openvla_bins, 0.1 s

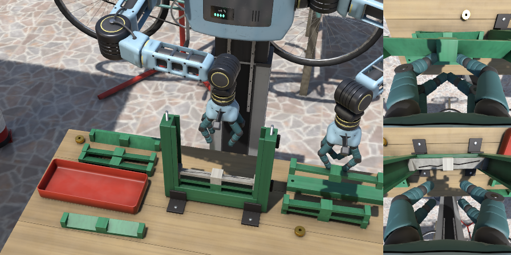R 81 22 1397, 1 71 70, -98 -14 16, 42, tips 19 -29 131, 19 29 131, -19 28 131, -19 -29 131. L 385 89 1367, 1 75 67, -97 -14 17, 25, tips 18 20 130, 19 -21 131, -19 -5 126, -19 5 126. Base. Camera 1987, -2 -72 -69

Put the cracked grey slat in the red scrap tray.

128 140 140 128 128 128 95 128 128 128 128 128 128 128 128 128 128 128 128 128 140 141 128 128 128 24 128 128 128 128 128 128 128 128 128 128 128 128 128 128 128
